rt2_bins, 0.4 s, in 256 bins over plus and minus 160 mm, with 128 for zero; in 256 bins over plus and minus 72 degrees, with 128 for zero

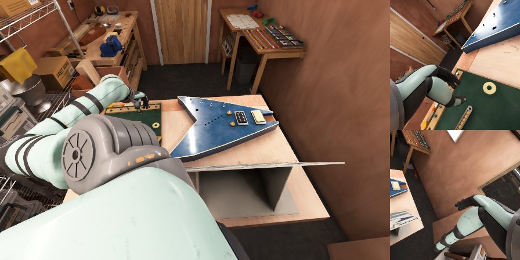R 339 37 574, 0 0 -100, 100 0 0, 81, tips 13 -10 103, 18 89 104, 3 90 105. L 105 677 100, 0 0 -100, -72 -70 0, 26, tips 13 -20 105, 20 -59 106, 5 -59 105. Base. Head 60 49. Camera 29 71 605, 33 57 -75, 87 -50 0

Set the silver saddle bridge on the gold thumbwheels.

0 128 128 128 128 128 128 0 128 128 128 128 128 128 128 128 128 74 152 121 128 128 151 172 128 128 128 128 128 128 128 128 128 128 128 128 128 128
